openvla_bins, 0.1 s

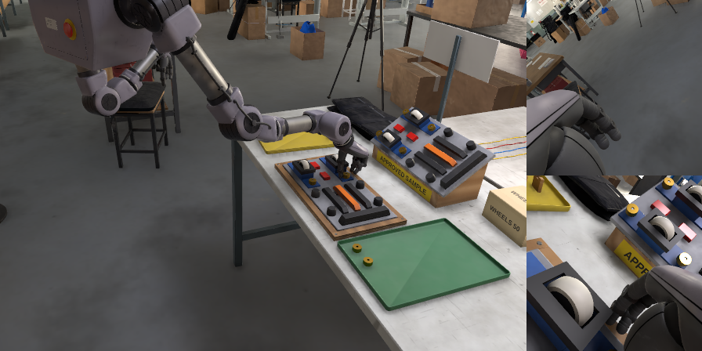R 285 -14 1488, -3 86 50, 81 -27 52, 44, tips 14 13 125, 23 72 126, 5 71 125, -11 40 66, -27 37 59. L -378 -375 1727, -2 87 50, -5 50 -86, 60, tips 15 -9 124, 24 -84 125, 5 -84 125, -11 -40 66, -27 -38 60. Base. Camera 773, 2 -86 -50

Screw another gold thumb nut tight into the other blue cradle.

132 128 129 128 128 128 83 128 129 128 128 128 128 128 128 128 128 128 128 128 128 128 128 128 128 128 128 128 159 128 128 128 128 128 128 128 128 128 128 128 128 128 128 128 128 128 128
